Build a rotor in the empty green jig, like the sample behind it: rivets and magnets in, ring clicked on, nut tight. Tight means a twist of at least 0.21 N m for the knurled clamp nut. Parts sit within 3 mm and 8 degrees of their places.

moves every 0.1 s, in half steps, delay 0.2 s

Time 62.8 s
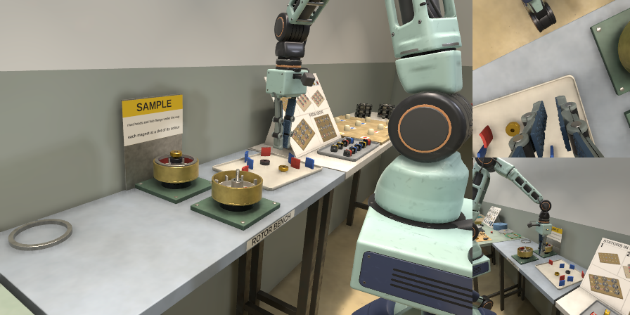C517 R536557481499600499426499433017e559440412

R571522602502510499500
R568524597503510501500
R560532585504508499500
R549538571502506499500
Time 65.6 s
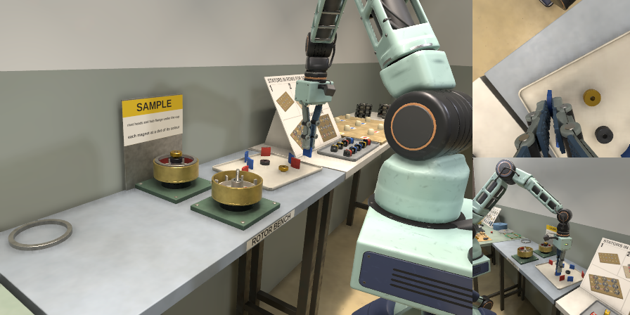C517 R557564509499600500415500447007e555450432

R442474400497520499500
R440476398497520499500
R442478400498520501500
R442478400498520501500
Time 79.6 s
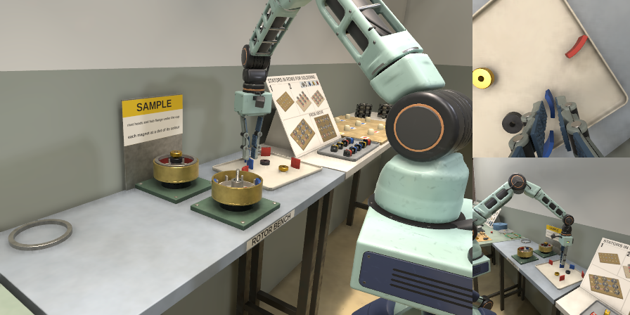C517 R515576512500600499410499457017e538462439

hold
R499486496500498500500
R498470487500494500500
R497454459500484500500
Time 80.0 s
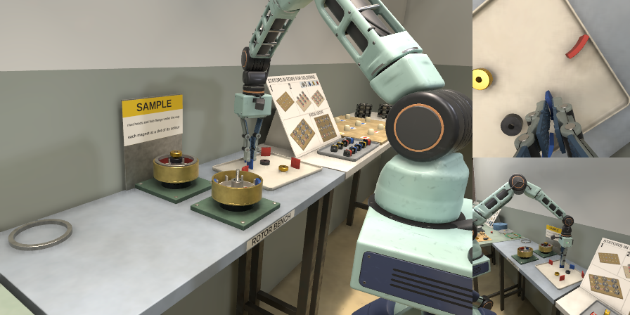C517 R515577512500600499410499457007e539462439

R494448425500474500500
R492450400500462500500
R491456387499452498500
R491458380496446498500
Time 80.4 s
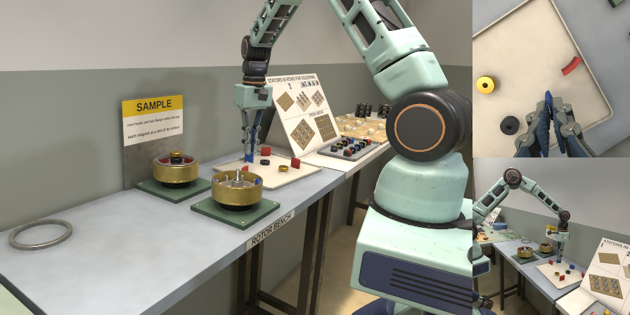C517 R514568503499600500415499447007e542455431

R489460378497444499500
R491460377497440499500
R491460380499440498500
R489462378499440498500
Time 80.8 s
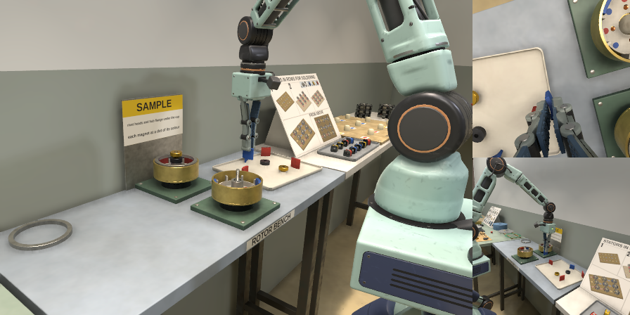C517 R512559477499600501442500418007e552443414

R490464375499442498500
R490474375496446498500
R489486378496452498500
R491510403497464499500
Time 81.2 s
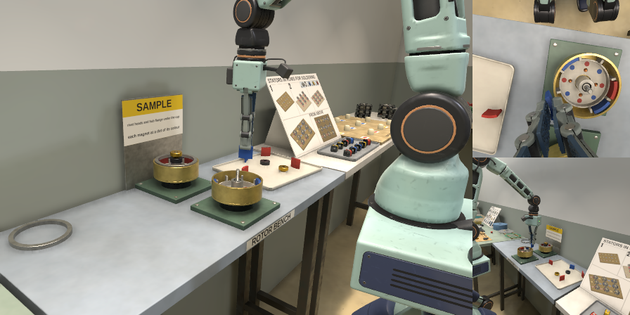C517 R509550451499600502483501402007e566437399

R495530429497474499500
R495538460497486499500
R497536485498494501500
R499522498
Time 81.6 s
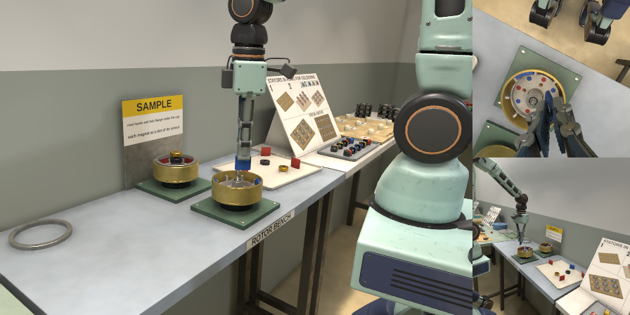C517 R507552430500600501511501401007e572435393

R500506500
R500500500500500500500
hold
R500500500
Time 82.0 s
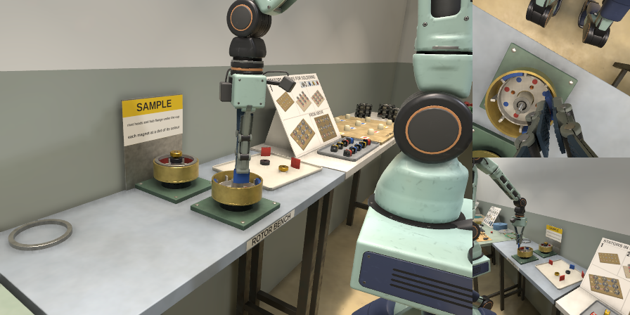C517 R506557428500600500514500401007e569436394

R500506500
R500514500500498500500
R500520500
R502522499
R502522499
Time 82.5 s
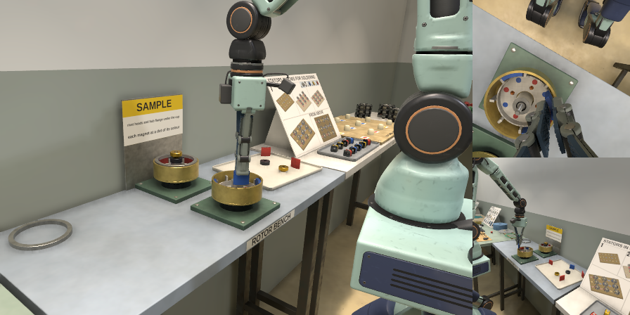C517 R506558428500600500515500401007e568436394

R501522497
R499520498
R500516500
R500508500500502500500
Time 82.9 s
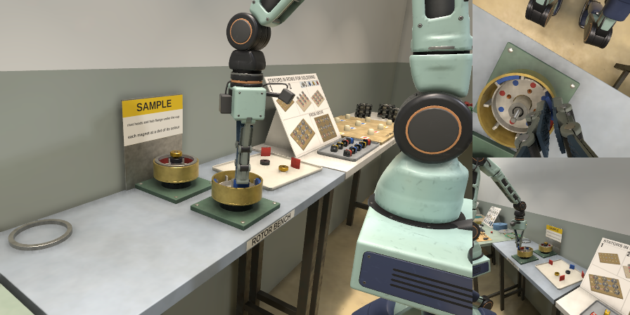C517 R506563428500600500515500401007e565436396

hold
hold
R500500500500500500515
R500500500500500500506
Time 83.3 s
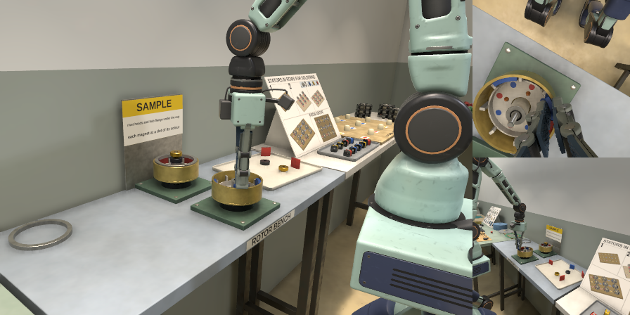C517 R506565428500600500514500401007e564437396

hold
hold
R500498500500500500505
R500484500
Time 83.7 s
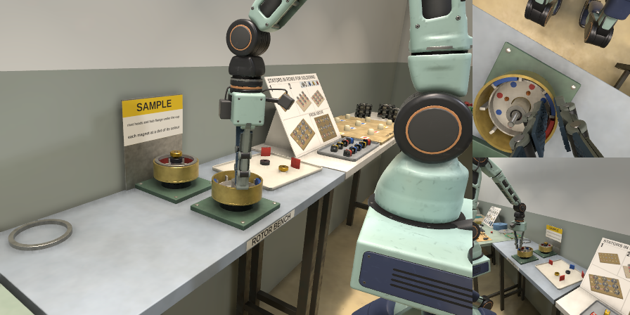C517 R506565428500600500514500401012e564437396

R500466507
R506448532503498501500
R512442562
R518456593503498501500
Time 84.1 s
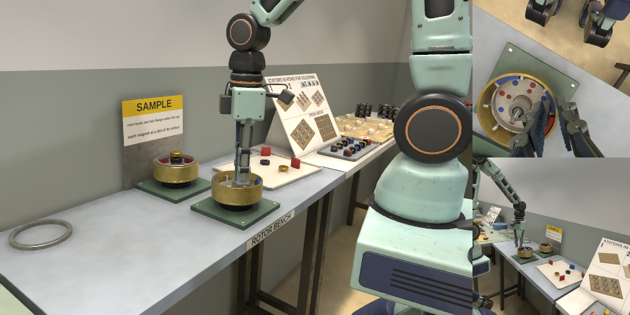C517 R506561428500600500514500401017e566436395

R522474617504498499500
R524492628506498501500
R522506629507498500500
R523514631507498500500
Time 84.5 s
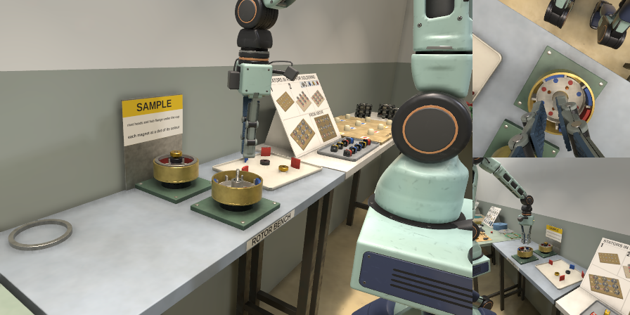C517 R511552447499600502516503401017e568436397

R524518628508498502500
R525520627508498502500
R523520626508498502500
R523522631510498501500
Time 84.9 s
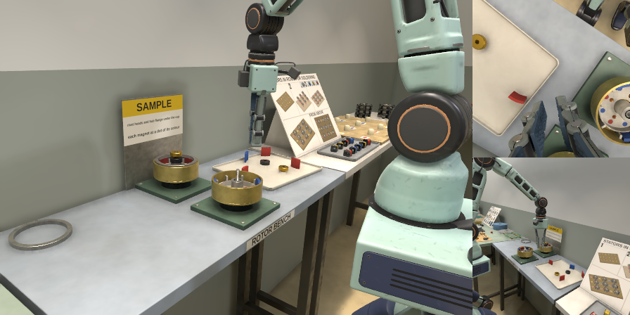C517 R516554475498600506518506402017e560439408

R523522626510498501500
R522520624508498502500
R523520626507498503500
R522522629
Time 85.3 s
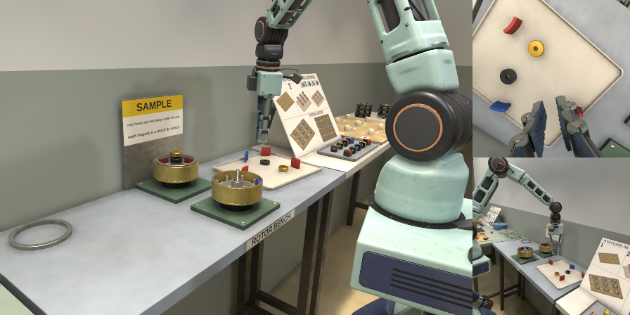C517 R522558503498599511519511402017e553446424

R522524624506500501500
R518532612
R517540599e490568569
R508540559e492548543
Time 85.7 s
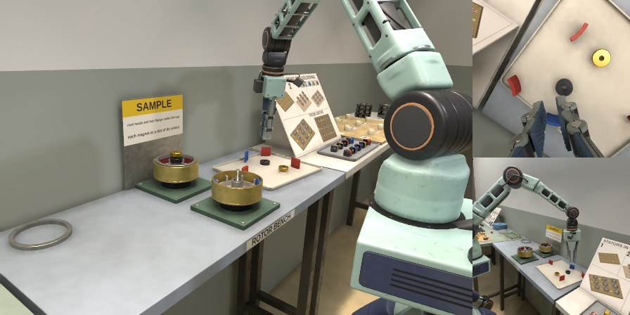C517 R528563530496599513520514403017e551458443

R502534525
R499518506
R498508501
hold
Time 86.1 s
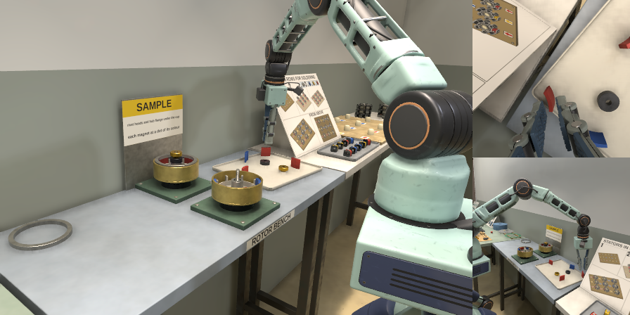C517 R532571544496599514519514403017e550470454

hold
R498510501502498499500
R499522503
R498524501
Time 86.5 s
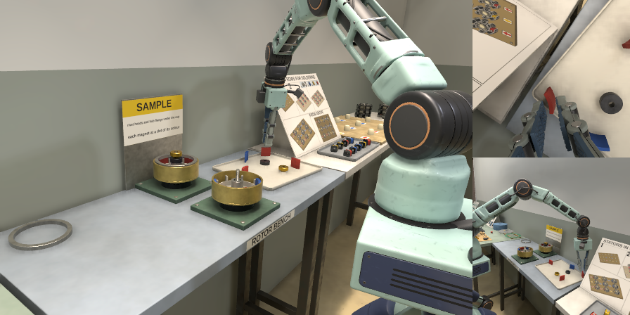C517 R531572544496599515519515403017e550470454

R500516500
R500508500
hold
hold
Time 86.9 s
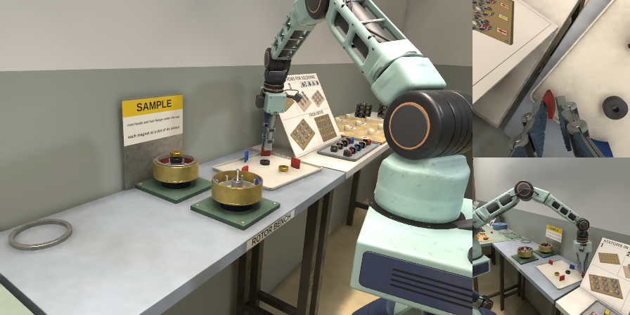C517 R531576544496599515520516403017e550471455

R500500500500500500483
hold
hold
hold
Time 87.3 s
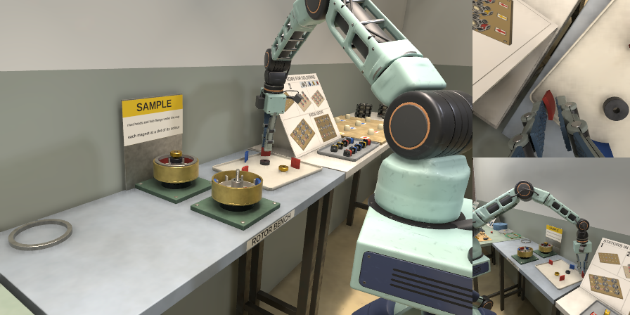C517 R531576545496599515520516403016e550471455

hold
hold
hold
hold
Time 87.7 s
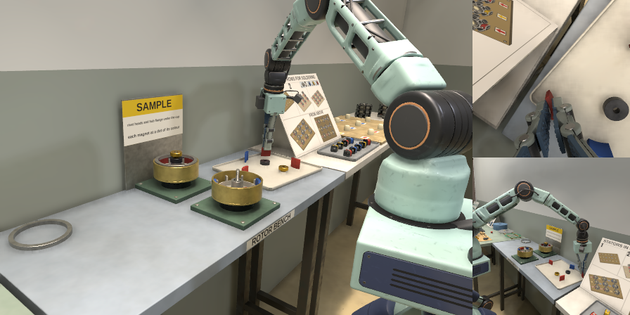C517 R531576545496599515520516403007e550471455

Re492502498
Re481506496
Re473506491
Re470508491
R500498500e472508490
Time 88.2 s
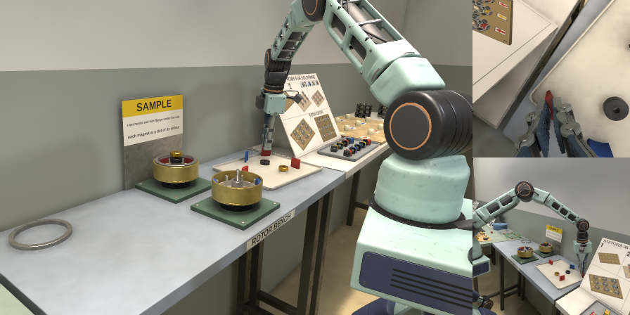C517 R531576545496599515520516403007e548472455

R499486498e483498489
R498472489e495482482
R496462457e498458461
R491458424e499438436
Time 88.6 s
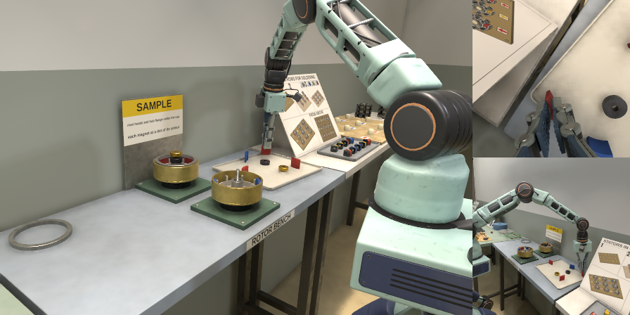C517 R531573544496599515520516403007e543471451

R487462399499494498500e502430422
R486470383496488498500e507432416
R485476378495484496500
R485478378494480494500
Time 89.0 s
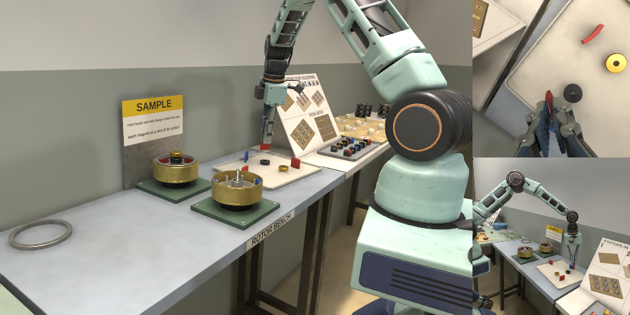C517 R528566526496599516523516404007e543460440

R484478377491474494500
R486476376491472494500
R485478378491470494500
R484478377491470494500
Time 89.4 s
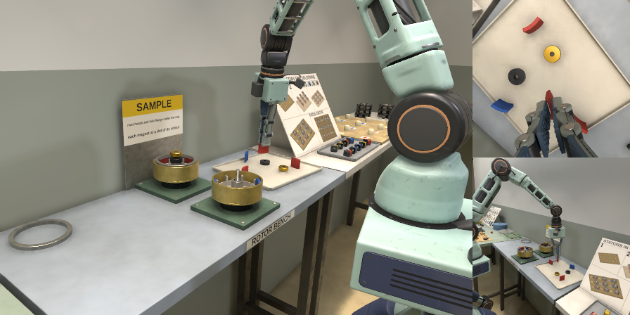C517 R524561500497599512539512409007e547447421

R484478377492468495500
R485476378492468495500
R484476377492468495500
R484478377491470497500
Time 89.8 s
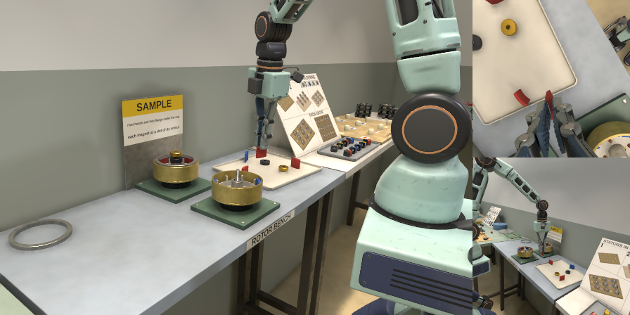C517 R520556473498600507560507420007e558440406

R485480378491474497500
R484484381493476497500
R488498401494482499500
R490512426494488499500
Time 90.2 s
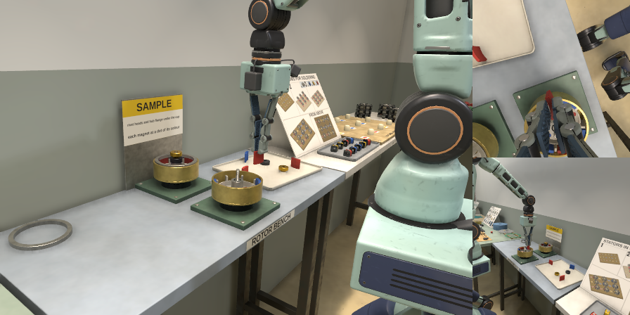C517 R516551443500600503577502436007e574435394

R493522457
R496526483497498499500
R498518497
hold
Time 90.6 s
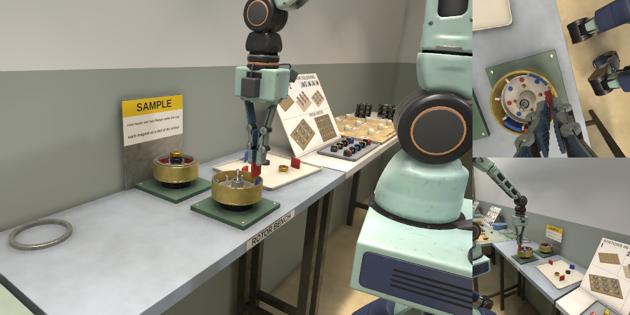C517 R514555433500600501580500440007e575435392

hold
R501508502500498500500
R501516502500496500500
R502520499
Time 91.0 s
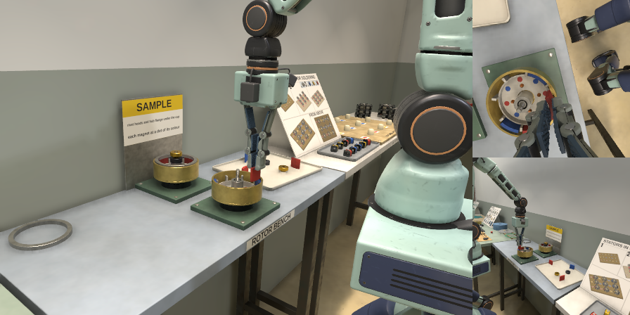C517 R514557433500600500581500441007e573435393

R502522499
R502524499
R502524499
R500518500
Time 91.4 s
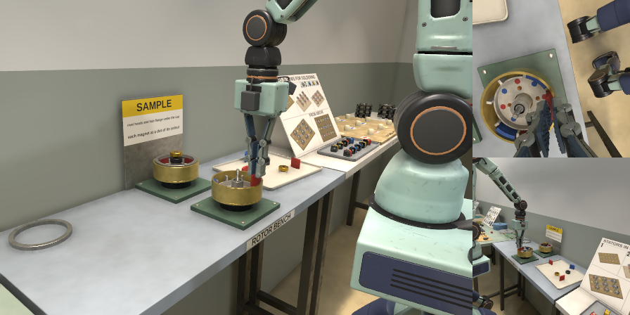C517 R515561433500600500581500442007e571436394

R500514500
R500508500500502500500
hold
hold
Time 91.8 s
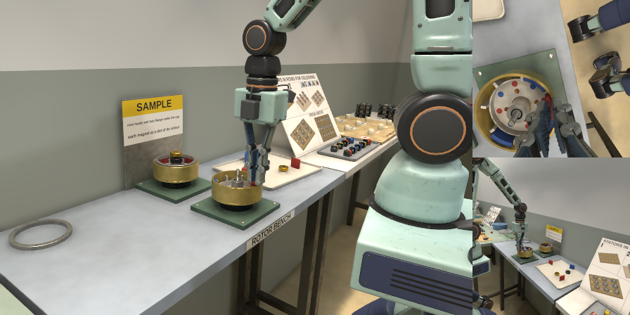C517 R515565433500600500581500442007e568436395

R500500500500498500515
R500500500500498500506
R500500500500500500500
hold
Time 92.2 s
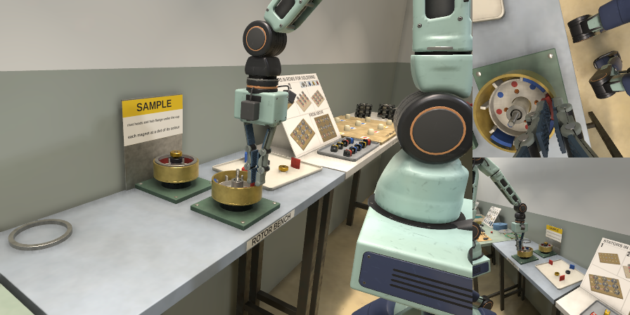C517 R515565433500600500581500442011e568436395

R500496500500500500504
R500484500
R500472507
R497460533500498500500
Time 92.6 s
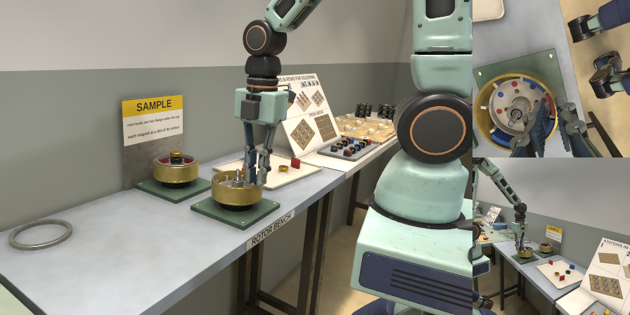C517 R515564433500600500581500442017e568436395

R492456565500496500500
R490472595500496500500
R490492616500494500500
R490510624499494498500e421520547
